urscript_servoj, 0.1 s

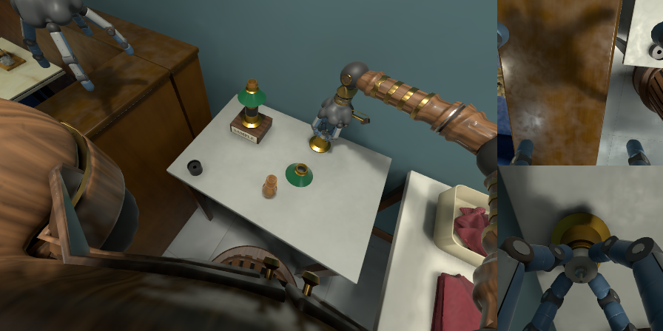R joints 28 79 -96 83 79 -83 -59, 751 -96 908, 0 -1 -100, -44 90 -1, 33, tips 0 -25 178, 27 0 178, 0 27 178, -26 0 178. L joints 103 105 -74 113 -76 94 -40, 458 641 1265, 10 10 -99, 61 -79 -2, 195, tips 0 110 179, 110 0 179, 0 -110 179, -110 0 179. Torso joints 365. Camera 99 26 1593, 47 17 -86, 35 -94 0
servoj([0.4926, 1.3775, -1.6782, 1.4540, 1.3788, -1.4517, -1.0381]) # right
rq_move(212) # right
set_thumb([0.000, -0.025, 0.178]) # right
set_index([0.027, 0.000, 0.178]) # right
set_middle([0.000, 0.027, 0.178]) # right
set_ring([-0.026, 0.000, 0.178]) # right
servoj([1.8002, 1.8361, -1.2835, 1.9674, -1.3320, 1.6471, -0.6910]) # left
rq_move(0) # left
set_thumb([0.000, 0.110, 0.179]) # left
set_index([0.110, 0.000, 0.179]) # left
set_middle([0.000, -0.110, 0.179]) # left
set_ring([-0.110, 0.000, 0.179]) # left
set_torso([0.365])

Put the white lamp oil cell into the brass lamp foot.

servoj([0.4941, 1.3722, -1.6812, 1.4548, 1.3733, -1.4476, -1.0375]) # right
rq_move(232) # right
set_thumb([0.000, -0.014, 0.172]) # right
set_index([0.013, 0.000, 0.171]) # right
set_middle([0.002, 0.013, 0.171]) # right
set_ring([-0.016, -0.001, 0.173]) # right
